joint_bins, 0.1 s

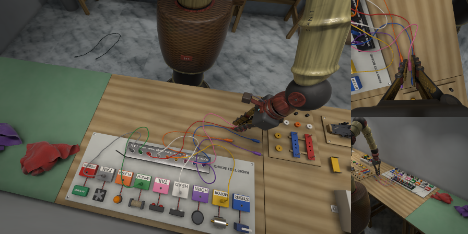R joints -31 39 19 88 -13 43 -36, 547 262 95, -5 -22 -97, -98 22 0, 10. Torso joints 285. Base. Camera 817 70 680, -41 -9 -91, -18 98 -1

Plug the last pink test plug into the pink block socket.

132 133 125 120 118 142 126 0 128 128 128 128
